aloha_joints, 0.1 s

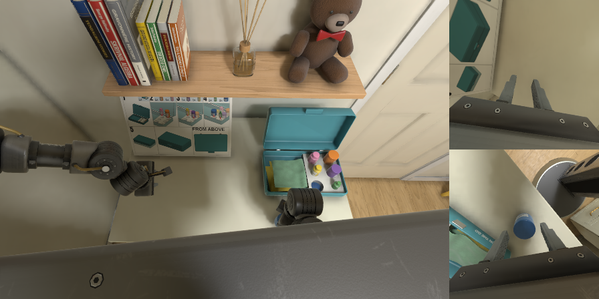R joints -16 19 -36 120 47 -98 121, 250 -228 862, 0 0 -100, -79 61 0, 66. L joints 65 35 -117 108 -39 -50 53, 435 221 886, 37 -4 -93, -93 7 -37, 32. Torso joints 940. Base. Head -6 60. Camera 116 -6 1619, 49 -5 -87, -10 -99 0
[1.129, 0.613, -2.047, 1.888, -0.676, -0.878, 0.927, 0.29, -0.282, 0.339, -0.625, 2.090, 0.817, -1.704, 2.108, 0.60, 0.940, 0.000, 0.000, 0.000, -0.101, 1.052]

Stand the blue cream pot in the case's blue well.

[1.129, 0.615, -2.048, 1.889, -0.672, -0.878, 0.923, 0.29, -0.297, 0.302, -0.592, 2.052, 0.831, -1.669, 2.051, 0.60, 0.940, 0.000, 0.000, 0.000, -0.100, 1.051]
